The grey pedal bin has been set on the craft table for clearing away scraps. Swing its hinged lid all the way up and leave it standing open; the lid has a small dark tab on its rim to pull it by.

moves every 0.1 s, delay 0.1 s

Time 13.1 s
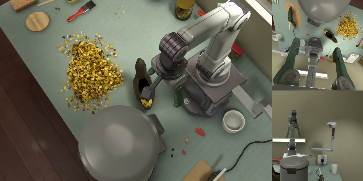C569 R518705333500600500441500580100

hold
R500506498498501503500
R501515495495502507500
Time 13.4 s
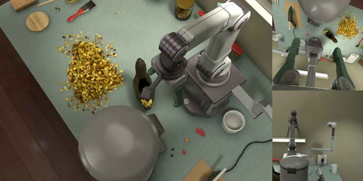C569 R518706332498600499441500581100

R502521493494502511500
R502524492493503513500
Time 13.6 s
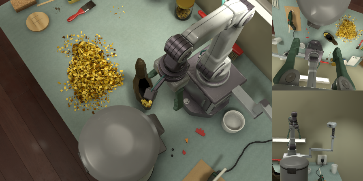C569 R519711331490599494442499582100

R502526491492503513500
R501526491491503513500
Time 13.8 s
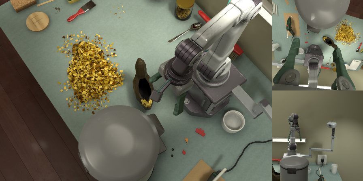C569 R519717329480597488445499583100

R501526491491503513500
R502526492492503513500
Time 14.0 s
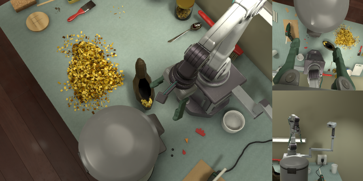C569 R519723327470594482447499585100

R502525492492503513500
R502525491492503514500
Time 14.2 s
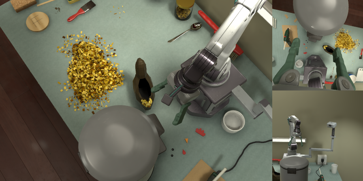C569 R520728325460589478449499586100

R502523492492503512500
R502518494493502509500
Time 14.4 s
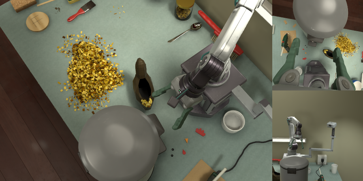C569 R520734323451583474451499587100

R501512496496501506500
R501507497498501503500
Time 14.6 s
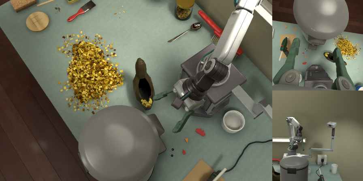C569 R520737322447580471452500588100

hold
hold
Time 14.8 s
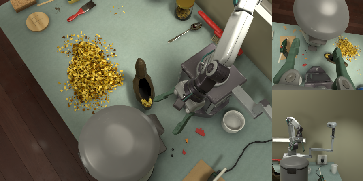C569 R520737322446579471453500588100

R499502500500500500500
R493510496
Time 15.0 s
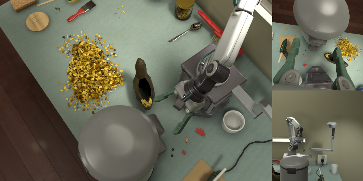C569 R520738322446579471453500588100

R487519493500501500500
R486521492
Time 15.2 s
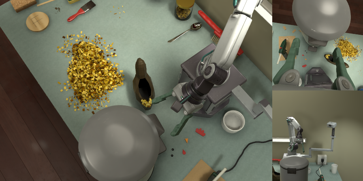C569 R517742320446579472453500588100

R488518493500501500500
R492512496
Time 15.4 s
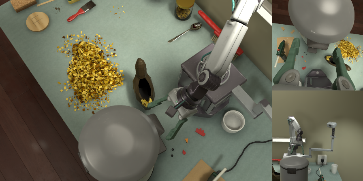C569 R514746319445579472454500589100

R496506498499500500466
R498503499
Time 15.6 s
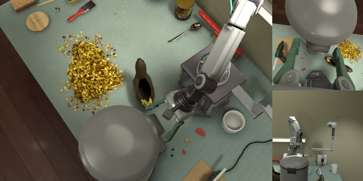C569 R513747318445579472454500589096

R499502500500500500500
hold
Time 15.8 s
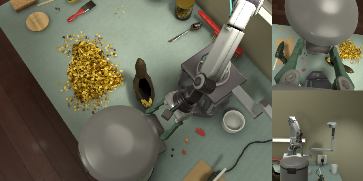C569 R513748318445579472454500589073

hold
R500495498
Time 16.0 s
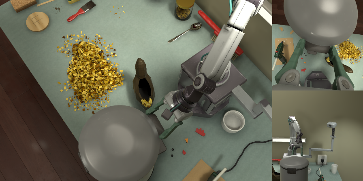C569 R513748318445579472454500589073

R499488498499500501500
R498477498499500502500
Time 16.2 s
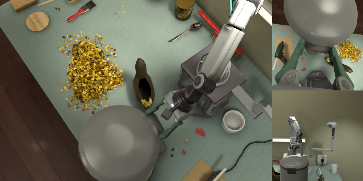C569 R513746318445579472454500589073

R496468497498500503500
R492460495498500504500
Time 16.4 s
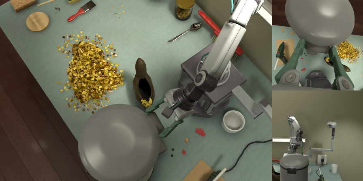C569 R512739318444578472454500589073

R489454493497500505500
R484451491497500505500
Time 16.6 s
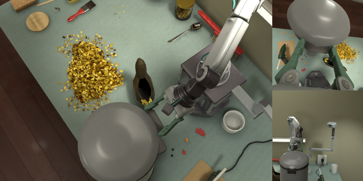C569 R510729317442576471454499589072

R480452489497500505500
R476453487497500505500
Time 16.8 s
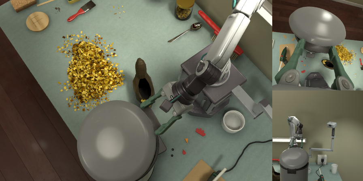C569 R507719315440574470454499589073

R472455486497500505500
R469459484497500505500
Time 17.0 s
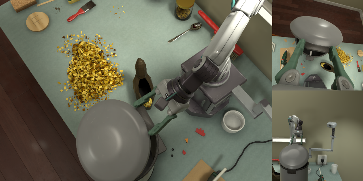C569 R501709312438571468454499589072

R466462483497500505500
R463466482497500505500
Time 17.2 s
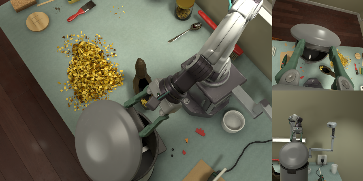C569 R494701308436569467454499589072

R460469481497501505500
R458474480497501505500
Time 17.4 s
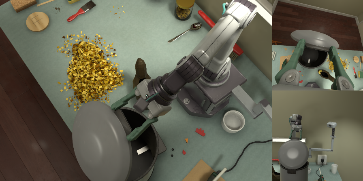C569 R486694304434566466454499589072

R456478480497501505500
R455483480497501505500
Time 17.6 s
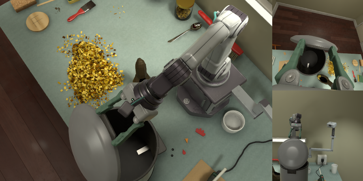C569 R477689299431564465454500589072

R455487480497501504500
R459492481498500504500
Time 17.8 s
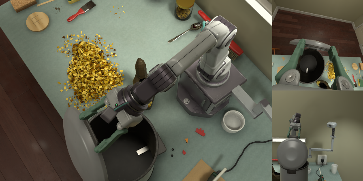C569 R467685294429561464455500589072

R463496484498500504500
R469499487499499503500
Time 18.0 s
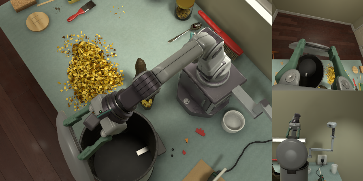C569 R460684290428558463455500589071

R475500489499500502500
R481501493499500502500
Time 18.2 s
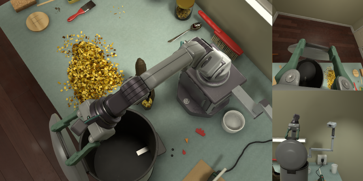C569 R454684287427557462454500589071

R487502495500500502517
hold
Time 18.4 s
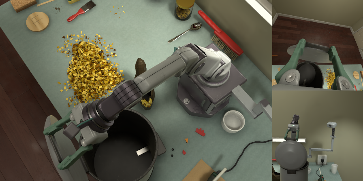C569 R451684286426556462455500589076

hold
R500499500
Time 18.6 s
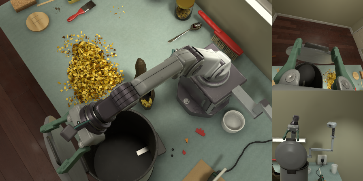C569 R451685286426556462455500589088

hold
hold
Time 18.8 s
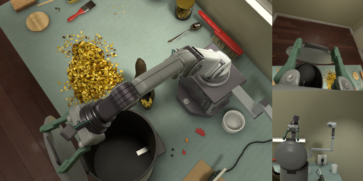C569 R451684286426556462454500589088

R513497506500500500512
R527494513
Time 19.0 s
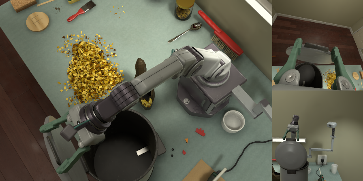C569 R453684287426556462455500589091

R538491519
R543490521
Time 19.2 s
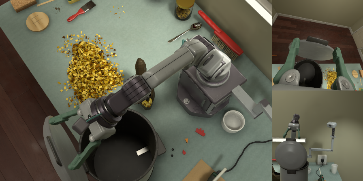C569 R461682291426555462454500589100

R540490520500500499500
R532493516
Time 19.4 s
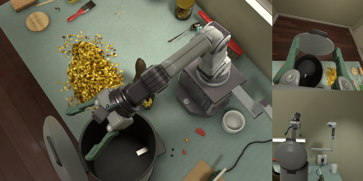C569 R470680296426555462455500589100

R518497509
R506499503
